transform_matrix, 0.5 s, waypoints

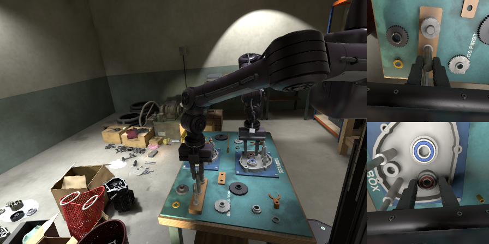R 365 -18 42, 0 0 -100, 100 1 0, 37. L 567 247 92, 0 1 -100, -100 0 0, 16. Base. Camera 439 776 508, 27 -90 -35, -96 -25 -10
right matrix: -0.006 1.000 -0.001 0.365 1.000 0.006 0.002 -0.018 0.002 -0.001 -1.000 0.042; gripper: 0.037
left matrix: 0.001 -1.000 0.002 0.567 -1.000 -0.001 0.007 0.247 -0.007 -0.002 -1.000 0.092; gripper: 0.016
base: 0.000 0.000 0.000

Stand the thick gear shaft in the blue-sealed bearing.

right matrix: -0.007 1.000 -0.001 0.367 1.000 0.007 0.001 -0.041 0.001 -0.001 -1.000 0.066
left matrix: 0.001 -1.000 0.002 0.568 -1.000 -0.001 0.007 0.248 -0.007 -0.002 -1.000 0.118; gripper: 0.009
